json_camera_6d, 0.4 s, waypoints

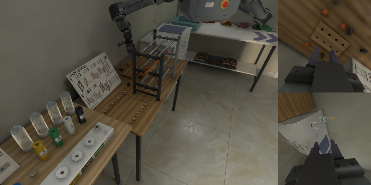R 573 -751 1590, -66 4 75, -40 -87 -30, 40. L -74 -337 1555, 10 73 68, -4 68 -73, 37. Base. Camera 862, 0 -78 -62
{"right": {"position": [0.573, -0.751, 1.590], "rotation": [-0.634, 0.497, -0.593, -0.396, -0.867, -0.303], "gripper": 0.040}, "left": {"position": [-0.074, -0.337, 1.555], "rotation": [0.994, -0.049, -0.099, -0.039, 0.681, -0.731], "gripper": 0.037}, "base": [0.000, 0.000, 0.000]}

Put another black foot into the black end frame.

{"right": {"position": [0.574, -0.750, 1.589], "rotation": [-0.633, 0.497, -0.593, -0.396, -0.867, -0.303], "gripper": 0.040}, "left": {"position": [-0.153, -0.257, 1.631], "rotation": [0.935, 0.314, 0.165, -0.071, 0.621, -0.781], "gripper": 0.037}, "base": [0.000, 0.000, 0.000]}
